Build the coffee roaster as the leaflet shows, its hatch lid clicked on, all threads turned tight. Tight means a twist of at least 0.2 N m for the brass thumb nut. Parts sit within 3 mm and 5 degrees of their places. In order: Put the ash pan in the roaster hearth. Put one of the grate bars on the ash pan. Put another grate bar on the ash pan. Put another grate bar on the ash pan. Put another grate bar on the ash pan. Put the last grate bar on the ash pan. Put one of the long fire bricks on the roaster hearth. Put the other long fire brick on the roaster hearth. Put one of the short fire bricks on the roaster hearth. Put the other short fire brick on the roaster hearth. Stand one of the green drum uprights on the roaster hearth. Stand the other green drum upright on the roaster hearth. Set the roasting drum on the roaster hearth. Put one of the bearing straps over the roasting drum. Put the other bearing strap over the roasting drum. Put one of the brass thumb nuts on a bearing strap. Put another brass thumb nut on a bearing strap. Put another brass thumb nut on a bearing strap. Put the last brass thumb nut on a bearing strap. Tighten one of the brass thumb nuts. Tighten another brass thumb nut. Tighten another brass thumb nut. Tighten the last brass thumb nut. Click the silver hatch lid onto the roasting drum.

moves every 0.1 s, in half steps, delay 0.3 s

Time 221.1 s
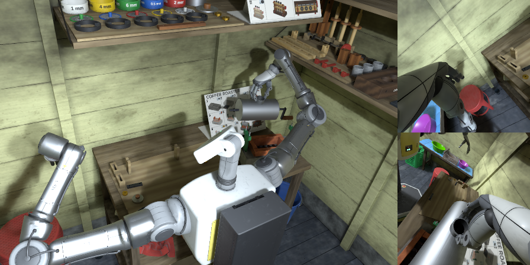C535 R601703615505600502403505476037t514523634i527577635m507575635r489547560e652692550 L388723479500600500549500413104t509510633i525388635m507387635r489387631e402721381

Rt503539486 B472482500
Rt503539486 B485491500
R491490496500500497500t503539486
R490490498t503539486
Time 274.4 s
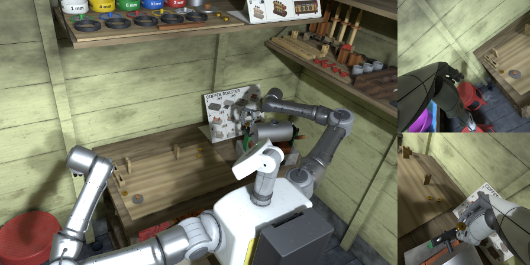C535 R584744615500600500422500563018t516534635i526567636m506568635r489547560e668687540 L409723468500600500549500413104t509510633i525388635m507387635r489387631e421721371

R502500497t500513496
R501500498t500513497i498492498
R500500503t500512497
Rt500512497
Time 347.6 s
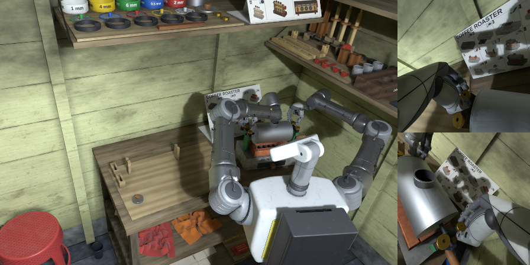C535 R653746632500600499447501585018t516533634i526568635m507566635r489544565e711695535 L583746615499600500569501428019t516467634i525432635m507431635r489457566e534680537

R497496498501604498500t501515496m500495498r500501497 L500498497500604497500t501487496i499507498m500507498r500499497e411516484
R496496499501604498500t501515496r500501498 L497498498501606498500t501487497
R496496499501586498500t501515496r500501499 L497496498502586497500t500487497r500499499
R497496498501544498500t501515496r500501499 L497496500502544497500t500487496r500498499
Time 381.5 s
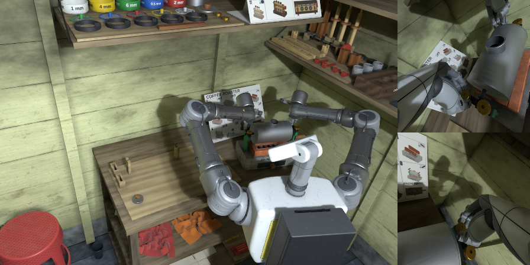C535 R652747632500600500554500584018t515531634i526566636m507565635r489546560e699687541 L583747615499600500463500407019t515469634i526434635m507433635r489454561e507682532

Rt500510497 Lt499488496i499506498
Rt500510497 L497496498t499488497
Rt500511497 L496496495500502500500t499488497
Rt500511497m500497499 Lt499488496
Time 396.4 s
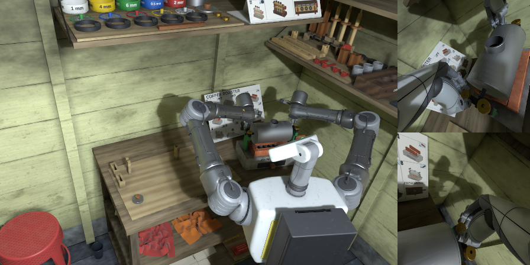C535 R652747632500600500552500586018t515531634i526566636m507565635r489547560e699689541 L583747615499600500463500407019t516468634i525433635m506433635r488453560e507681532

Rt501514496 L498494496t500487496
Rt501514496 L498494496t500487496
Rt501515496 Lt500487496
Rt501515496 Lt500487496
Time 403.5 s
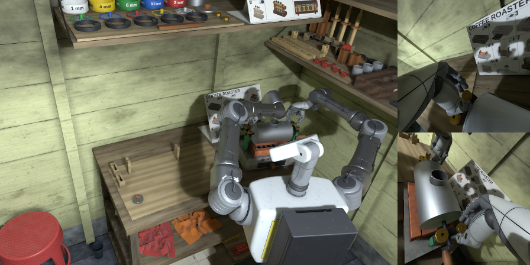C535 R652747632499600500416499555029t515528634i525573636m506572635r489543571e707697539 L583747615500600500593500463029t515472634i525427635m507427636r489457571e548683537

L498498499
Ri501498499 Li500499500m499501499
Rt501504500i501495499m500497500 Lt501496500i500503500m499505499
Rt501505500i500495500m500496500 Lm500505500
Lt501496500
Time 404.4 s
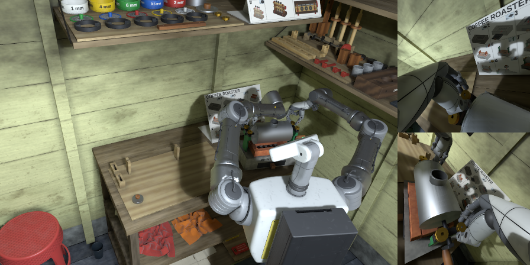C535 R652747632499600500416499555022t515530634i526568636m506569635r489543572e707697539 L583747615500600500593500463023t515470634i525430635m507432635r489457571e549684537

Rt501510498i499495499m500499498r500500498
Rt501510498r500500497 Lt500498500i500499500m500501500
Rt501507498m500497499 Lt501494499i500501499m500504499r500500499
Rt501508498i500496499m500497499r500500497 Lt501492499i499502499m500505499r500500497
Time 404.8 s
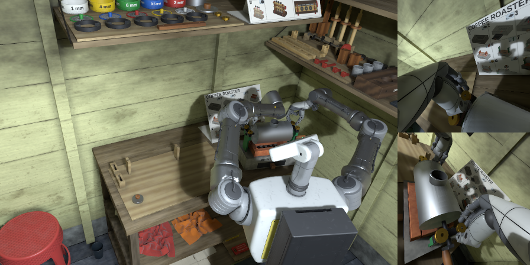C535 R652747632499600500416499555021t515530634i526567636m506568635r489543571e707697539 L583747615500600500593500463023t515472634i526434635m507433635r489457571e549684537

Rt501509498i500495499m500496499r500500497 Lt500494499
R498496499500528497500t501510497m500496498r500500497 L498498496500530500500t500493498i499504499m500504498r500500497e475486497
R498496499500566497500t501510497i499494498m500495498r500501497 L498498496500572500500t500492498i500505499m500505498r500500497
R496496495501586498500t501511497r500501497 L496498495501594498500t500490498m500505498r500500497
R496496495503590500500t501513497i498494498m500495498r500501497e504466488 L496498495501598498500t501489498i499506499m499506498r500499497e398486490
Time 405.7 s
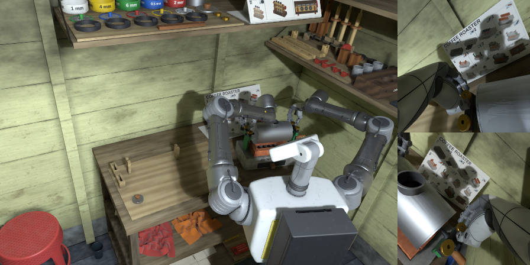C535 R652747632501600499467501595019t515531634i526566635m507567635r489544563e710688534 L583747615499600500546500411019t515469634i526433636m507435635r489456565e524677535

R498496499501580498500t501514496r500501499e438492537 L497498498501588498500t500488497r500499498
R498496499501542498500t501515496 L496496499502544497500t500487497i499507498m500506498r500499499
Rt501515496i499493498 Lt500488497r500499499
Rt501515496 Lt500490497i499506498m500505498
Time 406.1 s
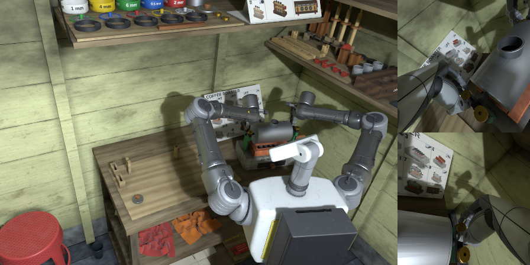C535 R652747632499600500537500593019t515531634i525566635m507567635r489546561e701686540 L583747615499600500470499405018t515469634i526434635m506435635r489455561e508681532

Rt501513497i499494498m499495498 L500496497500500500500t500492498i499505498m500504498
Rt500510497i499495498m499496498 Lt500492498
Rt500510497 Lt500492498i499505499
Rt500511497 Lt499492498
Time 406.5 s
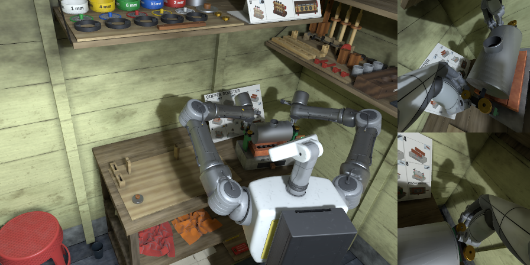C535 R652747632500600501547500588019t515531634i526566635m507566635r489546560e700686540 L583747615500600500460500409018t515469634i526433635m507435635r489454560e507682532

R498496496t501511497 Lt499492498
Rt500511497 L497494493t499492498
Rt500511497 Lt499492498
Rt500511497 Lt499492498
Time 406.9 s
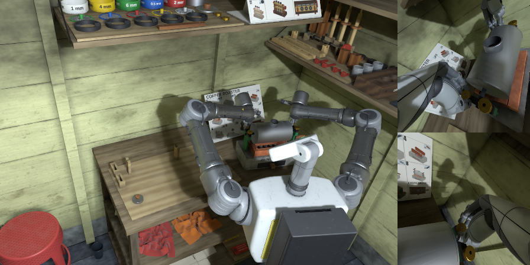C535 R652747632500600500547500588019t515531634i526566635m506566635r489546560e699686540 L583747615500600500460500409019t515469634i526433635m507435635r489454560e507682532

Rt500511497 Lt499492498i499506498
Rt500511497 Lt499492498
Rt500509498i500496499m500497499 Lt499493499i499505499m500504499
R500496497500498500500t500504500i500498500m500499500 L498496496500498500500t500497499i499502499m500502499
R500496497500492500500t500499500i500501500m500501500 L498496496500492500500t500500499i500499500m500499500
R498498496500462500500 L499496494500460500500t500501500
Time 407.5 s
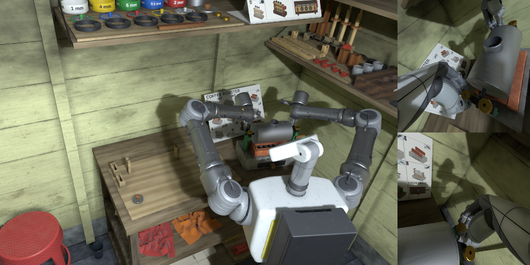C535 R652747632500600500547500588019t515531634i526566635m506566635r489546560e699686540 L583747615500600500460500409019t515469634i526433635m507435635r489454560e507682532

R498498496500428500500i500501500m500501500 L499496494500420500500t500501500i500499500m500499500e552480509
R501498496500408500500t500499500i500501500m500501500 L501498496500400500500t500501500i500499500
R502498497500404500500t500498500i500502500m500503500 L502498497502396501500t500502500i500498500m500499499e595486518
R501498498499404502500i499502500 L498500499500396503500i500497500m500499499
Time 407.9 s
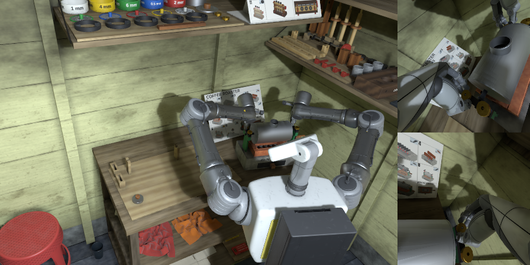C535 R652747632500600500520500598022t515529634i526568635m506568635r489546560e705687537 L583747615500600500489500401022t515470634i526431636m507432636r489454560e511679532

R498498499499406502500t500499500 L497498498499398502500t500501500i500498500
R496496499500408503500i500501500m500501500r500500501 L497500498499398502500i500498500m500497500r500501502
R497498498500410503500i500502500m500502500r500499503 L497500498500398503500i500498500m500497500r500501506e625538514
R495498497500432503500r500499506 L499500494500426503500r500503507
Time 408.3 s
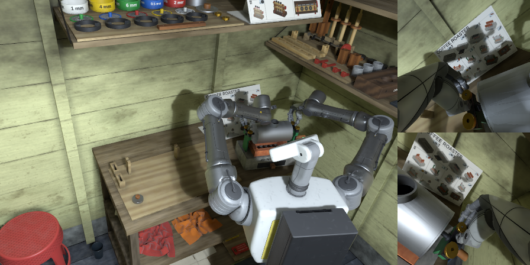C535 R653747632501600499459501591026t515528634i525570635m506570635r489546560e710689534 L583746615501600500554500416026t515472634i526429636m507431635r489454560e526677534

R493498495500468503500t500501500r500499506 L500498493500466503500r500501506
R495496494500492500500m501501500r500499506 Lt500500501r500501505
Rr500499505
Rr500499504
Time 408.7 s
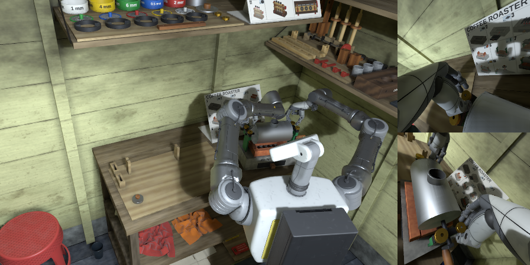C535 R652747632500600500417499555028t515528634i525572636m506572635r489545565e707696538 L583747615500600500593500463028t515472634i526427636m507428635r489456567e548682537

Lr500500501
L500500500
L499502502r500500501
hold
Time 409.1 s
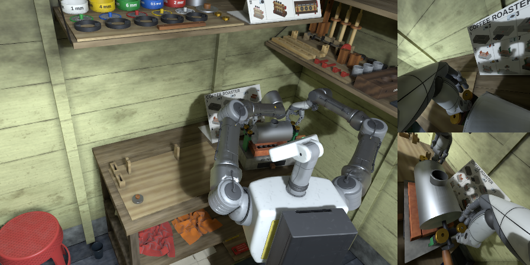C535 R652747632500600500416500555028t515528634i525572636m507573635r489544571e707696539 L583746615500600500593500463028t515472635i526427636m507428635r489456570e548682537

L498500496
R498496496
hold
Rt500502500i500498500m500499500 Lt500498500i500502500m500501500
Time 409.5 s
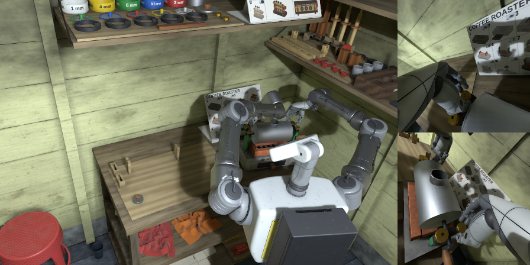C535 R652747632500600500416500555028t515528634i525572636m507573635r489544571e707696539 L583747615500600500593501463028t515472635i526427636m507428635r489456571e549683537

Rt501505500i500495500m500496500 Lt501494500i500506500m500504500
Rt501505500i500495500
Rt500501500i500494500m500496500 Lt501497500i500506500m500504500
Rt500499500i500499500m500496501 Lt500500499i499501499m500505500
Rm500495500
Rt501508498i500497499m500499499 Lt501496499i499503499m500500499
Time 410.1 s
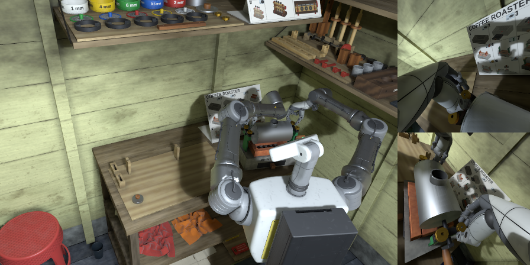C535 R652747632500600500416500555022t515531635i525569636m507569635r489544571e707696539 L583747615500600500593501463021t515468635i526431636m507431635r489456571e549683537

Rt502514497i499494498m499498498r500500497 Lt501489498i500505500m500501499r500500499
R500498497500504500500t501512497m499499498 L498498496500504500500t501488498i500506500r500500497
R498496499500534500500t501511498m500497499r500500497e506482492 L498498496500538500500t501488498i499506499m500504499
R498496499501568498500t501511497m500496498r500500497 L497498498498576499500t501488497i499507498m500505498r500500497
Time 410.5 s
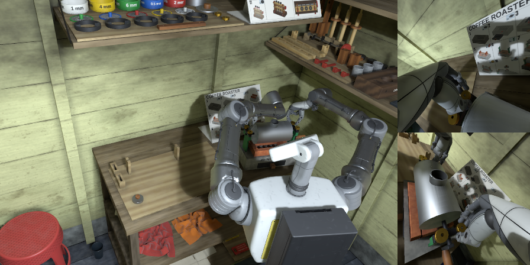C535 R652747632500600500416500555020t515531634i526567636m507568635r489544570e707696539 L583747615500600500593501463020t515469634i526432635m507432635r489456571e549683537

R496496495501586498500t501511497i499494498r500500497 L493498495498594499500t501488497i498508497r500500497e402474490
R496498495500590500500t501513497i499493498m500495498r500500497 L495498497501600498500t501486496m500506498r500500497e399484488
R497498498502592501500t501514496i499492498m500494498r500501497 L498498499501602498500t501485496i498509497r500499497
R498498499502594501500t501514496r500501497 L497498498500606497500t501485495r500499497
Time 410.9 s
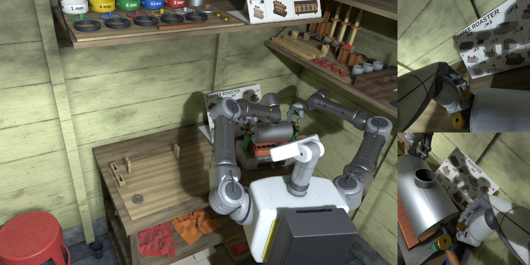C535 R652747632501600499447501584019t516532634i525567635m507568635r489544566e710689534 L583747615499600500567500425018t516467635i526433636m507433635r489456567e535678536

R497498498500598500500t501514496r500501497 L497498498500608497500t501485495r500499497e409522488
R497498498501600498500t501514496r500501497 L495498497500610497500t501485495r500499497
R497496498501578498500t501514496 L497496498501586498500t501485496r500499497
R498496499500538497500t501514496r500501499 L497496500502542497500t501486496r500499498
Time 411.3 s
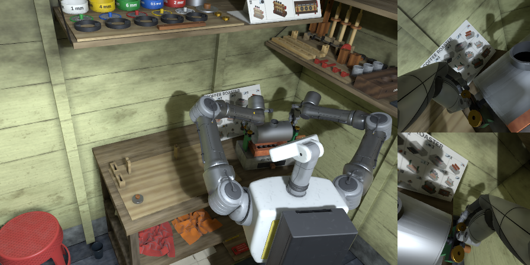C535 R652747632499600499505501600019t516533634i526566636m507568635r489545563e708686535 L583747615499600499504499400018t516467634i526433636m507433635r489455564e518678534

Rt501514496 Lt501485496r500499499
Rt501514496 L500496497t501485496
R500496497500500500500t501514496 Lt501485496
Rt501514496 Lt501485496
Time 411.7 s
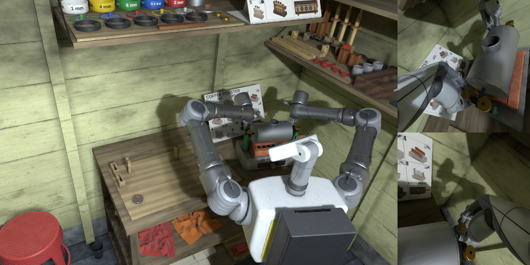C535 R652747632500600500548500588019t516532634i526566636m507568635r489546560e699684540 L583747615500600500456500410018t516467634i526433636m507433635r489454561e507682532

Rt500509498i499495499m500496499 Lt501490497i499506498m500504498
R498496496500496500500t500502500i500499500m500499500 L498496496500496500500t500498500i500501500m500501500
R498496496500482500500t500499500i500501500m500501500e505500496 L498496496500480500500t500501500i500499500m500499500
R500498497500448500500 L498498496500442500500e537482506
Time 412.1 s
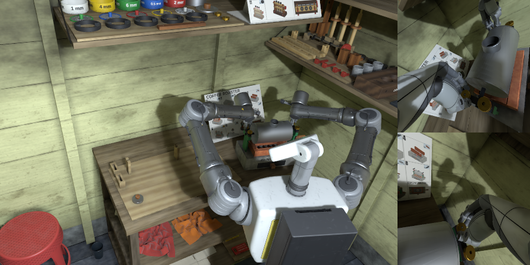C535 R652747632500600500547500588019t516532634i526566636m507568635r489546560e699685540 L583747615500600500457500410018t516467634i526433636m507433635r489454561e507682532

R500498497500418500500t500500499i500501500m500501500 L501498496500408500500t500500499i500499500m500499500
R502498497500404500500t500500499i500501500m500501500 L502498497502394501500t500501500i500499500m500499500
R502498497499404502500t500497500i500504500m500504500 L501498498500394503500t499503500i500497500m500496500e599492518
R500498497499408502500i500504499 L498498499499398502500t499504500i500496500m500496500
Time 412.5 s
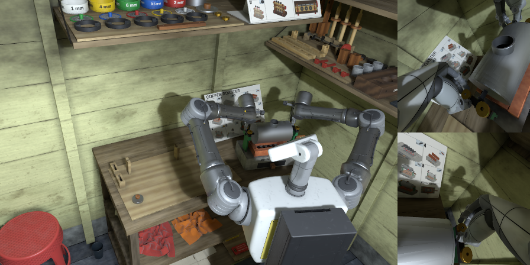C535 R652747632501600500514500599022t515530634i526568636m507569635r489546560e705685536 L583747615501600500495500400022t515469634i526431636m507431635r489454561e513678532

R498496499500410503500t500498500 L497498498499400502500t500502500m500497500r500501502e613512516
R496496499502408501500i500503500m500501500r500498505e488550524 L498498496500398503500i499498500r500502505
R497498498500412503500i500501500r500499506 L501498496500402503500r500501506
R498500496499442502500r500499507 L502500494499438502500r500501506
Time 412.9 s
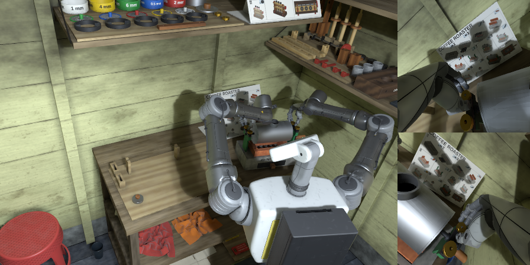C535 R652747632501600499446501584029t515528634i526572635m507573635r489546560e710689534 L583747615501600500566499425029t515473634i526428636m507427636r489454561e533678536

Rr500499506 L499500494499478502500r500501505
Rr500499505 Lr500501504
hold
Lr500500502
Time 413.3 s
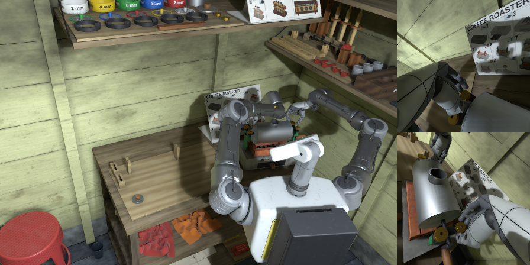C535 R653747632500600500416500555029t515528634i526573635m507573635r489544568e707696539 L583747615500600500593500463029t515472634i525427636m507427635r489456568e549683537

R500500497499500502500
Rt500502500i500497500m500496500 Lt501496500i500506499m500504500
Rt501504500i499496500m500495500 Lt501494500i500507499m500505500
Ri499496500m500495500 Li500507500m500505500
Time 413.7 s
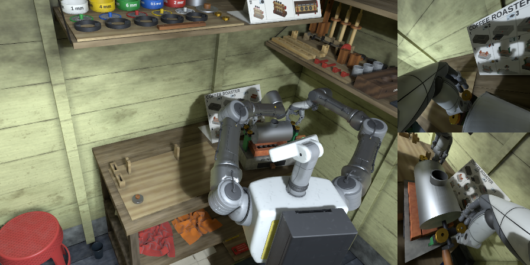C535 R652747632500600500416500555029t515528634i526573635m507573635r489544571e707696539 L583747615500600500593500463029t515472634i525427636m507427635r489456571e549683537

Rt501503500i500496500m500495500 Lt500500499i500502500m500506500
Rt500498500i500496500m500499500 Lt500501500i500499500m500506500
Ri500496500 Lt501496499i500503499m500501499
Rt500499500i500495500 Lt501489498i499506499m500502498r500500498
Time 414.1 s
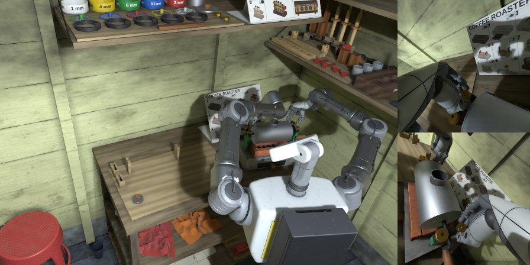C535 R652747632500600500416500555022t515531634i525568635m507569636r489544571e707696539 L583747615500600500593500463021t515469635i526432636m507432636r489456571e549683537

Rt500504500i500499500m500497499 Lt501488498r500500497
Rt501509499i499498499m500495499r500500498 Lt501491498i499505499
R500498497t501507499r500500497 Lt501490497i499506498r500500497
R500498497501522498500t500507498i499497498m500495498r500500497 L497498498500522500500t501489497i499507498m499504498r500500497
R498498499501558498500t500508498i499496499r500500497 L497498498500562500500t501489497r500500497e437474495
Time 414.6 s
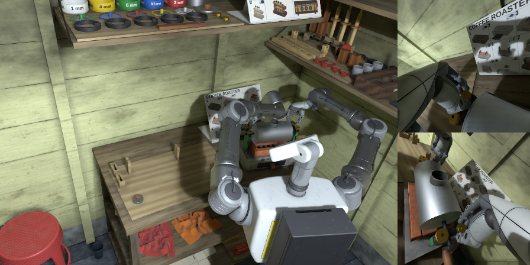C535 R652747632500600500416500555021t515530634i526566636m507568636r489544571e707696539 L583747615500600500593500463019t515468634i526433636m507433635r489456569e549683537

R500498497501584498500t501510497i499495498m499494497r500500497 L496498495500590500500t501488497i499507498r500499497
R498496496500592500500t501512497i499494499r500500497 L496498495501598498500t501486496i499508497m500504498r500499497
R497498498502594501500t501513497i499493498m499492497r500501497 L497498498500600497500t501485496i498509497m500505498r500499497e396496488
R497498498503598500500t500512497r500501497 L497498498498606499500t501485496r500499497
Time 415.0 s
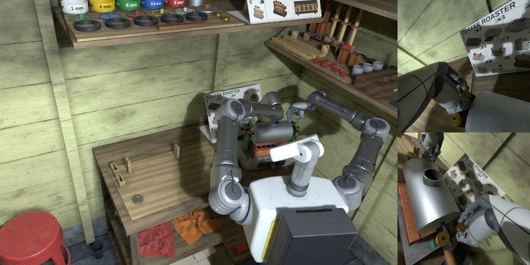C535 R652747632501600499435501576020t515531634i525566635m507567635r489544567e710691535 L583747615499600500578501437019t516468634i526433636m506434635r489456566e537678536

R498498496501602498500t500512497i499494498r500501497 L498498496500610497500t501485496r500499497e404518487
R497498498500602500500t500512496r500501497 L498498496500610497500t501485496r500499498
R497496498501592498500t500512496 L497498498501598498500t501486496r500499499
R498496496501556498500t500512496r500501498 L496496499502560497500t501486496i499510497
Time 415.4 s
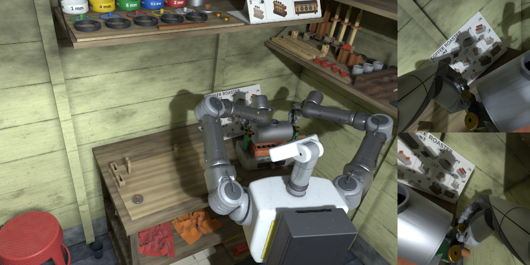C535 R652747632500600500502500600018t515532634i525565635m506567635r489545563e706687536 L583747615499600499512500401018t516467634i526433636m506434635r489455562e515678533

R498496496500520497500t500513497r500501499 Lt501486496
Rt500511498i499496499m500494498 Lt501486496
Rt500512497i499495498 Lt500486496
R498496496500500500500t500512496m500493497 Lt500486496
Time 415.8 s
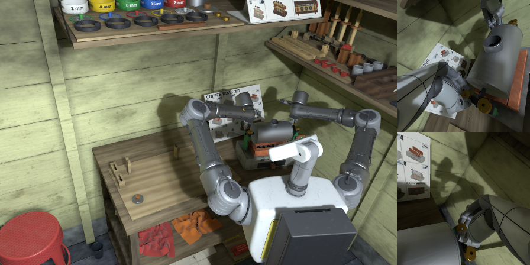C535 R652747632500600500552500585018t515531634i526565635m506567635r489546561e698686541 L583747615499600500456500410018t516467634i526432636m506434635r489454560e507682532

Rt499512497i499494498 Lt500486496
Rt499512497 L498496496t500486496
Rt499512497 L496494495t500486496m500504499
Rt499512496 Lt500486496
Rt499512496 Lt500486496
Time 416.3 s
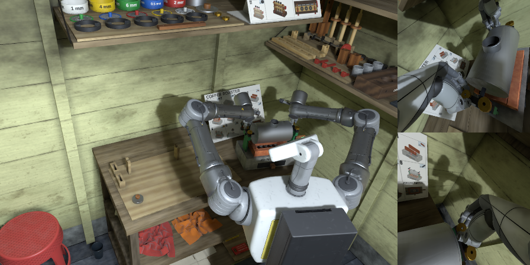C535 R652747632500600500552500585018t515532634i526565635m507567635r489546560e698686541 L583747615500600500457500410018t516467634i526433636m506434635r489454560e507682531

Rt499512496 Lt500486496
Rt499512497i499495498 Lt500487496
R500496497500498500500t499506499i499498499m500497499 L498496496500498500500t500494498i499505498m500502499
R500498497500494500500t500500501i500501500m500500501 L498496496500494500500t500501500i500499500m500499500
R500498497500468500500t500499500m500501500e516500491 L498496496500466500500e524488504
R498498496500430500500i500501500 L499498494500426500500m500499500
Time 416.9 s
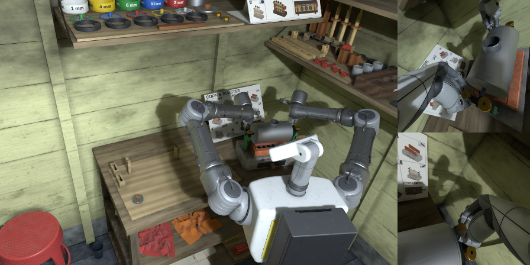C535 R652747632500600500552500585018t515532634i526565635m507567635r489546560e698686541 L583747615500600500457500410018t516467634i526433636m506433635r489454560e506682531

R501498496500408500500t500500499i500501500m500501499 L501498496500402500500t500501500i500499500m500499500
R502500497499402502500t500499499i500502500m500502499 L501498498499394502500i500499500m500499500e592486518
R501500498500402503500t500498500i500503500m500503500 L500500500499396502500t499504500i500496500m500497500
R500498497502406501500 L500500497500400503500
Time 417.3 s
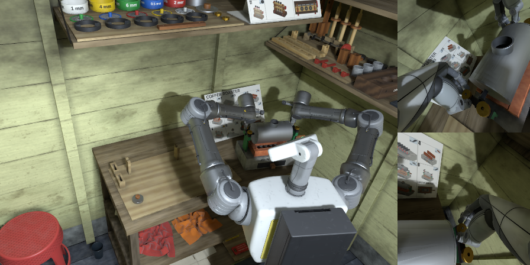C535 R652747632501600499519500598022t515530634i526567635m507568636r489546560e706687536 L583747615501600500493500400022t515469634i527431636m506431636r489454560e514678532

R498496499502408501500t500500501i500501500 L498500496500402503500t500502500m500497500r500501502e615516514
R496496499499408502500t500501500i500502500m500502500r500499504e478548528 L498500496500402503500i499499500r500502505
R497498498499420502500t500501500i500502500r500497507 L498498496499414502500r500501506
R498500496500454503500r500497507 L499500494499452502500r500501506
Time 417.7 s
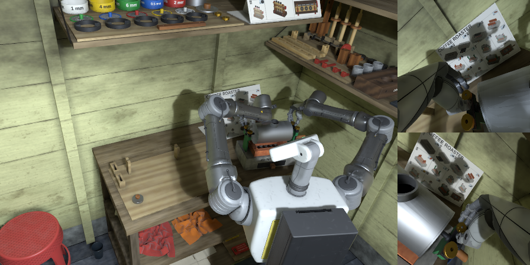C535 R652747632501600500457501590026t515528634i526570635m507571635r489546560e711689534 L583746615501600500557499418028t515472634i527428636m506429636r489454560e530677535

Rr500499506 Lr500501506
Ri500501500r500500504 L496498492499498502500
Rr500500503
hold
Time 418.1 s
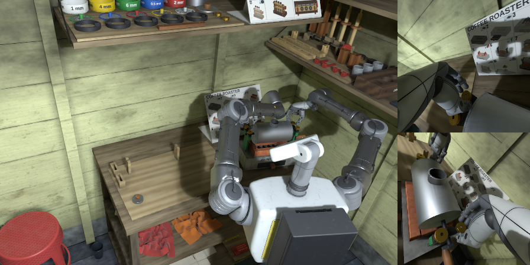C535 R652747633500600500416500555027t515529634i526572635m507573635r489543567e707697538 L583747615500600500593500463029t515472634i526427636m506427636r489455567e548681537

Lr500500501
hold
L498500499
Rr500500501 L498500499
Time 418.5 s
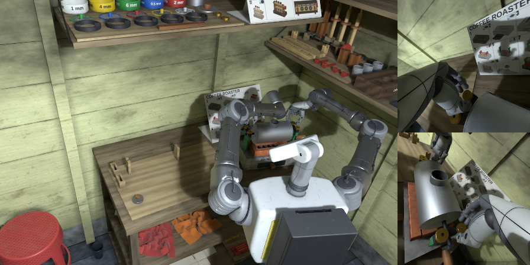C535 R652747632500600500416500555028t515529634i526573635m507573635r489543571e707697539 L583747615500600500593500463029t515472634i526427636m506427636r489456571e549682537

hold
hold
Rt500502500i500498500m500498500 Lt500498500i500504500m501503500
Rt501504500i500496500m500495500 Lt501495500i500507500m501505500
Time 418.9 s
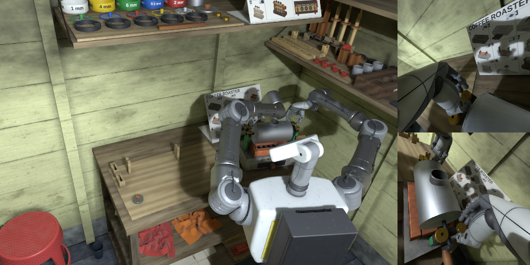C535 R652747632500600500416500555028t515529634i526573635m507573635r489543572e707697539 L583747615500600500593500463029t515472634i526427636m506427636r489456571e550682537

L499498494m500505500
R500496497t500499500i500496500m500495500 Lt501496500i500507499m500506500
Ri500496500m500495500 L498498496t500499500i500504499m500502500
Ri499495500m500495500 Lt501487496i498509497m500506497r500500498
R498498496t500502500i499499500m500499500 Lt503475491i497513495m499510494r500500497
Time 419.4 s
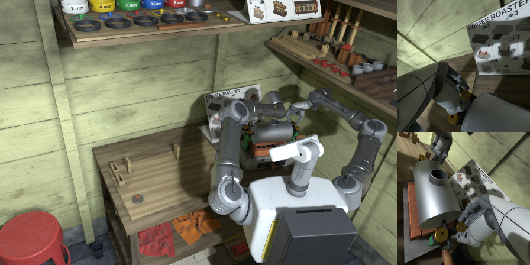C535 R652747632500600500416500555022t515531634i526569635m507568635r489543572e707697539 L583747615500600500593500463021t515469634i526431636m507432636r489456571e550682537

Rt501514497i499494498m500495497r500500498 Lt504468487i497516494m499513493r500500497
Rt502525492i498489496m499490494r500500497 Lt503470488r500500497
Rt503530489i498485494m499486493r500500497 Lt503470488i497517494r500500497
Rt503528489r500500497 Lt503471489r500500497
